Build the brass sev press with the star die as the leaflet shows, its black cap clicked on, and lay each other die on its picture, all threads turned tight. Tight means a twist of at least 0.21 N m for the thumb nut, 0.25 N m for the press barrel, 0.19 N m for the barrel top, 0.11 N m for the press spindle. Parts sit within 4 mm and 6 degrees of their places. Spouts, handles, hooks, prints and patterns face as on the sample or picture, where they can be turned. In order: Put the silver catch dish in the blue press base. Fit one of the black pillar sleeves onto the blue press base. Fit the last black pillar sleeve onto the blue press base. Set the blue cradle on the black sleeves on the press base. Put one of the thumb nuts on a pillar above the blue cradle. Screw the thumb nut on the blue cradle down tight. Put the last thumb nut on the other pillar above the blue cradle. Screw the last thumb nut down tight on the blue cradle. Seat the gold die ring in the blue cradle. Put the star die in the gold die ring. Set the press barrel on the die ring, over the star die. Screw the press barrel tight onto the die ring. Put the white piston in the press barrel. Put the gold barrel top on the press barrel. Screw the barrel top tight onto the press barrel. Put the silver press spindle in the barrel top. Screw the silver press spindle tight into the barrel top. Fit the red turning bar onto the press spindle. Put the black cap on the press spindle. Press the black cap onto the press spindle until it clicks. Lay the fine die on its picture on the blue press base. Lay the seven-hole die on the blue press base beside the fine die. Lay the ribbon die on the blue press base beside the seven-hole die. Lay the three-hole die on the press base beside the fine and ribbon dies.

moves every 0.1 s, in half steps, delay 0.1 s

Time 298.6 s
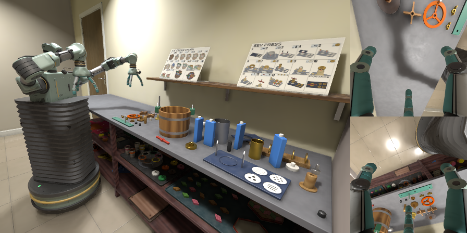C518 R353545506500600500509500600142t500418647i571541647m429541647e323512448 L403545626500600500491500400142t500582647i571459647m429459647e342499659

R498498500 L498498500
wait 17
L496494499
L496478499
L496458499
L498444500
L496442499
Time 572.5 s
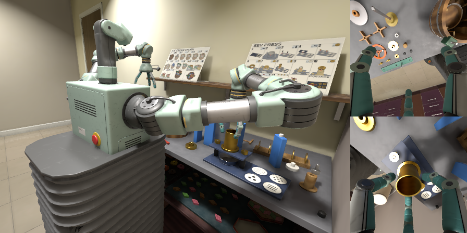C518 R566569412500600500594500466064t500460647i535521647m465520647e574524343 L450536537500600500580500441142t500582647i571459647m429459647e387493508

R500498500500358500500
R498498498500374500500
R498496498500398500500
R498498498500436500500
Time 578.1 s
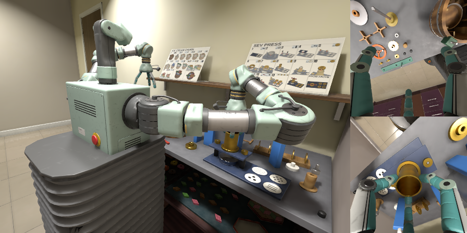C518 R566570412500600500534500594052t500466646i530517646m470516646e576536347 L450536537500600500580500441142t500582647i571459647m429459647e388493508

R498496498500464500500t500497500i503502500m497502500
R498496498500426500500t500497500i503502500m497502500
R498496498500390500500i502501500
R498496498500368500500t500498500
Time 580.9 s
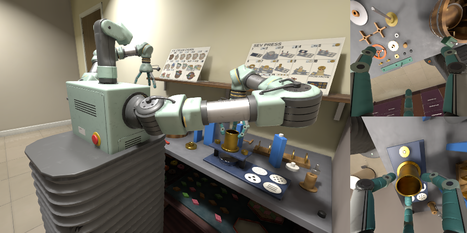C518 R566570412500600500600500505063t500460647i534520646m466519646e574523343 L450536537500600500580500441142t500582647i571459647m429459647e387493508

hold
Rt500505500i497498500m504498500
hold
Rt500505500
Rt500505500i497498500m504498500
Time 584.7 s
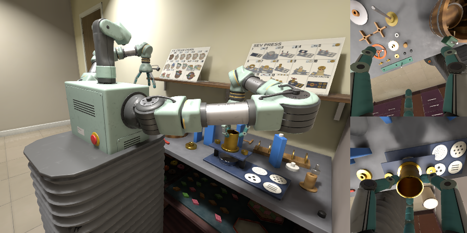C518 R566571412501600501504501400050t500469645i530518645m474519644e574528344 L449536537500600500580500441142t500582647i571459647m429459647e388493508

R499528496498548502500
R501528496498550502500
R501528496498550502500
R501528496498550502500
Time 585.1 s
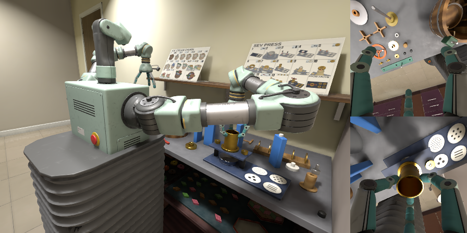C518 R566571412501600501476502403050t500469645i531517645m474519644e574527344 L449536537500600500580500441142t500582647i571459647m429459647e388493508

R499528494498550502500
R499528494498550502500
R501528494499550504500
R501528494499548504500m529476483
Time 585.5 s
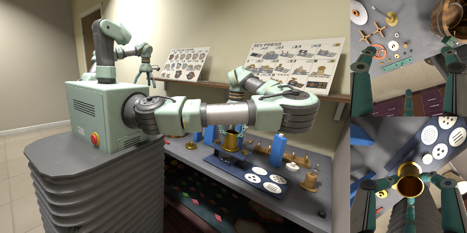C518 R566571413502600501449502414050t500469645i533514645m477521644e575528344 L449536537500600500580500441142t500582647i571459647m429459647e388493508

R501528494499540504500
R501526494498530502500
R501526494498522502500
R502500498500500500500
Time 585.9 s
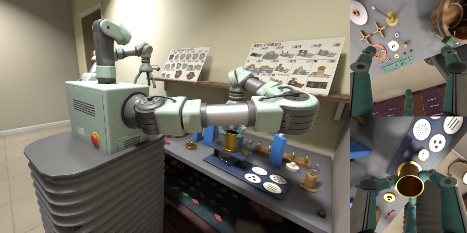C518 R566571413501600501432502427050t500469645i535510644m480523643e575529344 L449536537500600500580500441142t500582647i571459647m429459647e388493508

hold
hold
hold
Ri461485482m528475483
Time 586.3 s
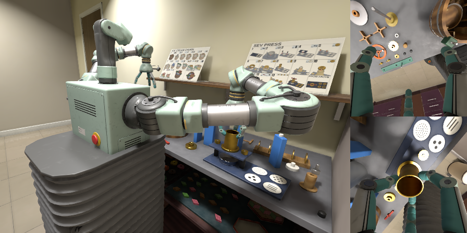C518 R566571413501600501433501426050t500468645i534511645m479523644e575528344 L450536537500600500580500441142t500582647i571459647m429459647e388493508

Rt500526489i466485484m527480484
R501502496500496500500t500512496i483493495m512489495
R502502491500492500500t500499500i500500501m500500501
R504502491t500498500i501501500m498500500
Rt500498500i502501500m498501500
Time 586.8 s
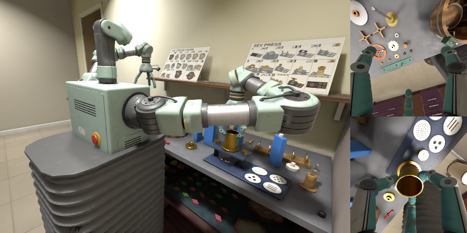C518 R566571412501600501434501425052t500467646i535511645m478523644e575528344 L450536537500600500580500441142t500582647i571459647m429459647e387493508

R501502494502498500500t500497500i503502500m498501500
R499500496t500492500i505506501m491502501
R500488498t500491500i503507501m489502501
R498472498t500494501i501507501m488499502
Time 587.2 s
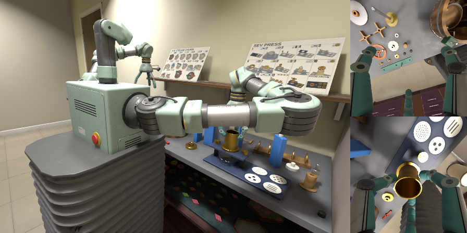C518 R567571412501600501436502423060t500462646i537513645m473525645e574529343 L450536537500600500580500441142t500582647i571459647m429459647e387493508

R498458498i500505501m493497501
R498450498m497497501
R498460500i500502500
R498474500
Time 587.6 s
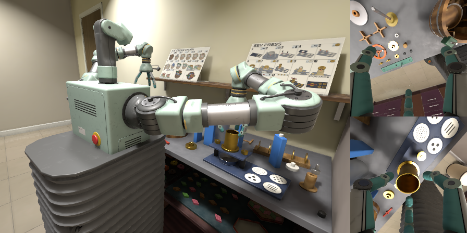C518 R567566411501600502436502423072t500456647i539521646m462523646e574527343 L450536537500600500580500441142t500582647i571459647m429459647e387493508

hold
R498496498
hold
hold
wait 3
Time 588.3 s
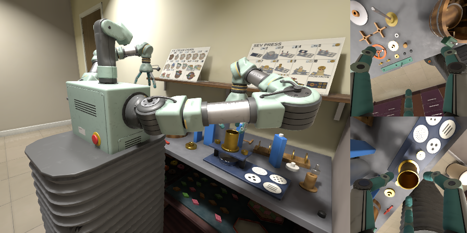C518 R567563412501600501436502423072t500456647i538522646m462523647e574525344 L450536537500600500580500441142t500582647i571459647m429459647e387493508

R498500500
hold
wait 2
R528490490500494498500t500506500i495498500m505497500
R562482482501486496500t500512500i490494500m510494500
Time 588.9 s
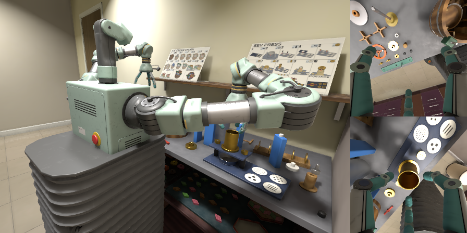C518 R567563412501600501436502423072t500456647i538522646m462523647e574525344 L450536537500600500580500441142t500582647i571459647m429459647e387493508

R595476475503480495500t500512500i490494500m510494500
R610478471503476493500t500512500i490494500m510493500
R618482470503474493500t500512500i490494500m511493500
R620486469502472491500t500505500i491495500
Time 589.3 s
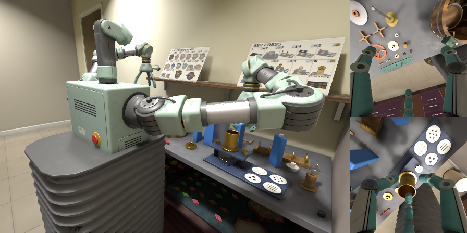C518 R580560408503600503444504417048t500469647i528516646m472517647e573525341 L450536537500600500580500441142t500582647i571459647m429459647e387493508

R620490469502472491500t500505500i496498500m505497500
R621496471502470491500t500501500
R621504473502470491500t500507498i494497498m507496497
R620514477504466491500t500501500i498499500m501499500
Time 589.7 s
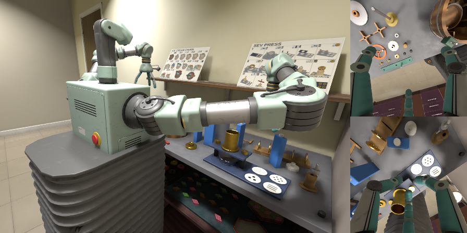C518 R602559403506600505458507409032t500477647i521512646m479512647e573524339 L450536537500600500580500441142t500582647i571459647m429459647e387493508

R616528480504464491500t500505498i495497498m506497498
R612544487505460493500t500498501i501501501m498501501
R600564496503456497500
R585580506505452503500m497502501
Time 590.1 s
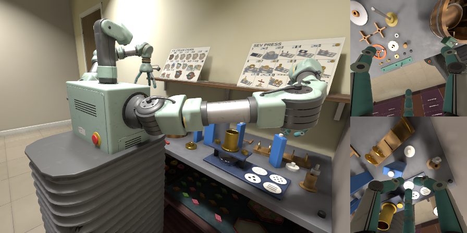C518 R623564400508599509479510403023t500480646i518510645m484509645e574525343 L450536537500600500580500441142t500582647i571459647m429459647e387493508

R565590514505452505500
R545588519508456507500
R527574519507464505500
R516556517507474505500
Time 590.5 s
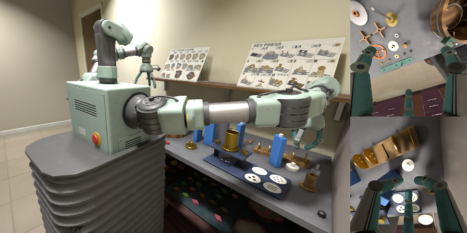C518 R636579401502599513506513401028t500478647i519511646m481511646e577529354 L450536537500600500580500441142t500582647i571459647m429459647e387493508

R507532511
R501512504502494502500
R496500501500498500500
hold
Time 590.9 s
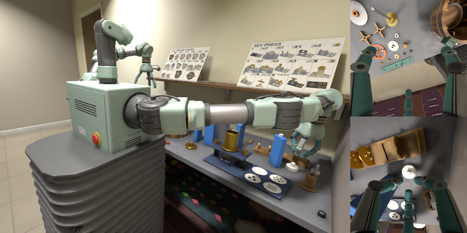C518 R638587404498599516517516403028t500478647i519511646m481511646e578532359 L450536537500600500580500441142t500582647i571459647m429459647e387493508

hold
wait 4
R496494499
hold
R496494499
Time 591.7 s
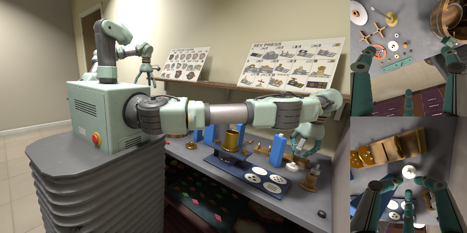C518 R638586404498599516517516403028t500478647i519511646m481511646e578532360 L450536537500600500580500441142t500582647i571459647m429459647e387493508

hold
hold
R495516503
R495536507
R494558510500500498500
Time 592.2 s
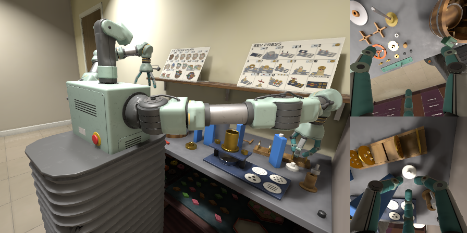C518 R638588404498599516517516403028t500478647i519511646m481511646e578532359 L450536537500600500580500441142t500582647i571459647m429459647e387493508

R496564511
R496558509
R495546507
R495526505
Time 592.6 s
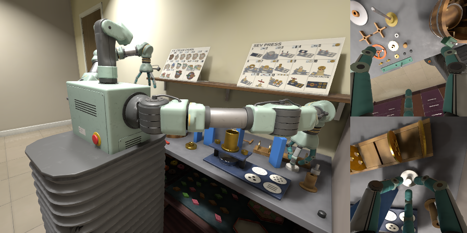C518 R638599406499599516517516403028t500478647i519511646m481511646e578537360 L450536537500600500580500441142t500582647i571459647m429459647e387493508

hold
hold
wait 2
Rt500505500i496498500m504498500
hold
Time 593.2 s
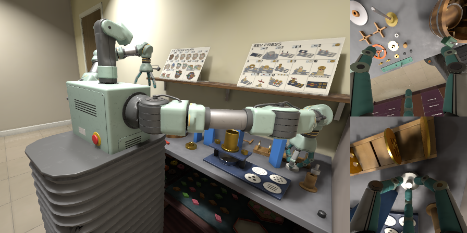C518 R638601406499599516517516403028t500478647i519511646m481511646e578539360 L450536537500600500580500441142t500582647i571459647m429459647e387493508

Rt500506500i496497500m504498500
Rt500506500i496497500m504497500
Rt500505500i496497500m504498500
Rt500506500i496498500m504497500
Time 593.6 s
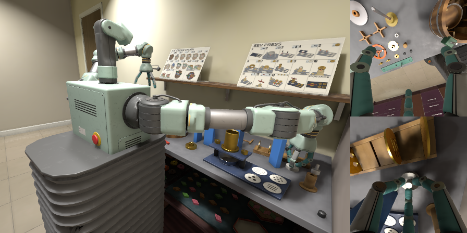C518 R638601406499599516517516403019t500484647i515509647m485509646e578539360 L450536537500600500580500441142t500582647i571459647m429459647e387493508

Rt500501500i499500500m504498500
Rt500502499i498499499m501499499
Rt500506497i492495496m506496496
Rt500510495i488492493m511494494
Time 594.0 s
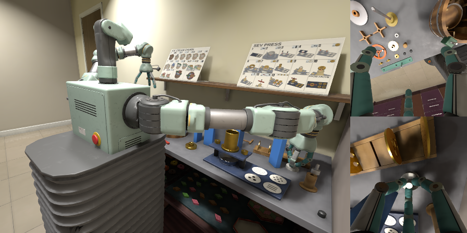C518 R638601406499599516517516403013t500487647i514508647m488507647e578539360 L450536537500600500580500441142t500582647i571459647m429459647e387493508

Ri489493494m510495495
Rt500508496m509495495
hold
hold
R498472498500498500500
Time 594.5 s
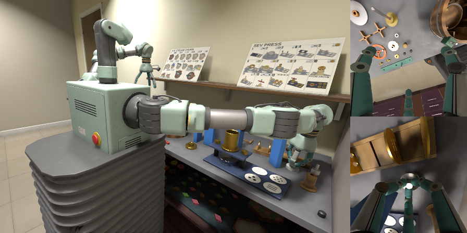C518 R638601406499599516517516403011t500488647i513508647m488507646e578539360 L450536537500600500580500441142t500582647i571459647m429459647e387493508

R497444497498496498500
R497410488495490497500
R496392480492482493500
R491380467490472492500
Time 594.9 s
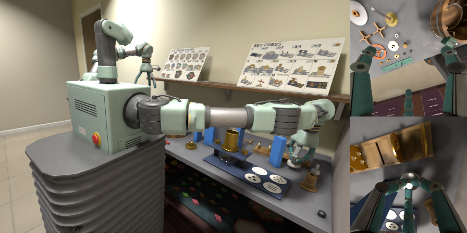C518 R638594406499599515520515403011t500488647i513508647m488507646e578536360 L450536537500600500580500441142t500582647i571459647m429459647e387493508

R483378461488462490500
R468382456484452491500
R448388458482444492500t500509496i489492494m510495495
R424402470485436495500t500510495i488492493m512494494
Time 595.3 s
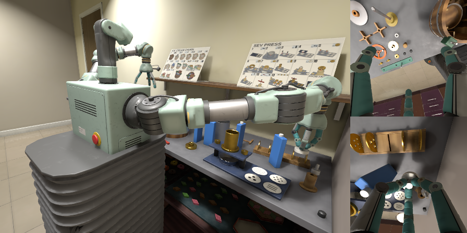C518 R637577401501600509536508407011t500488647i513508647m488507646e576525356 L450536537500600500580500441142t500582647i571459647m429459647e387493508

R404418482487432499500t500511495i486491492m513493493
R387436500490430502500
R380452514493430506500
R375466526496434509500
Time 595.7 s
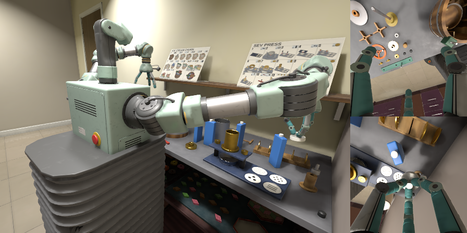C518 R622559396503600501572499430010t500488647i513507647m489507646e573518345 L450535537500600500580500441142t500582647i571459647m429459647e387493508

R374474532498436511500
R372482535500438510500
R373488536502440510500
R373496538503442512500
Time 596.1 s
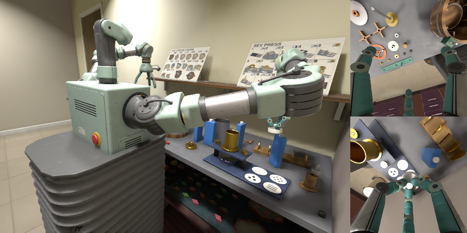C518 R601554401498600499593501463010t500488647i513507647m489507646e571516341 L450536537500600500580500441142t500582647i571459647m429459647e387493508

R376500540503442512500
R384506538503446512500
R395508536504452509500
R414510527504462507500
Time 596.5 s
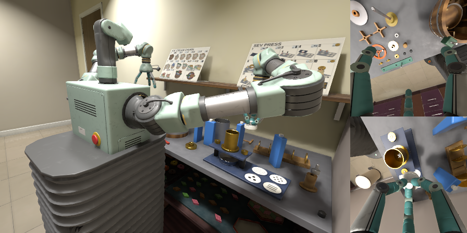C518 R579555407493600499600507497010t500488647i513507647m489507646e571516341 L450536537500600500580500441142t500582647i571459647m429459647e387493508

R435508521503472505500
R459504511503484503500
Rt500507496i490493494m509496495
hold
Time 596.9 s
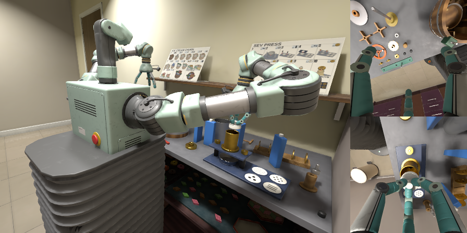C518 R567556412490599499598510517010t500488647i513507647m489507646e572516344 L450536537500600500580500441142t500582647i571459647m429459647e387493508

R498498498500500502500
Rt500508496
hold
hold
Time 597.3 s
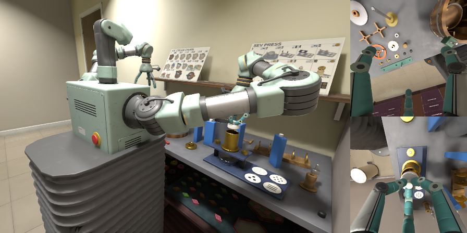C518 R566557412489599499598511517011t500488646i513507647m489507646e572516344 L450536537500600500580500441142t500582647i571459647m429459647e387493508

hold
hold
R500498500
hold
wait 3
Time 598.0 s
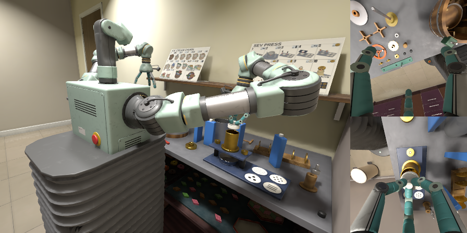C518 R567557412489599499598511517011t500488646i513507647m489507646e572516344 L450536537500600500580500441142t500582647i571459647m429459647e387493508

R497512497
R497526497502500502500
R499532496
R500526498
R498520498
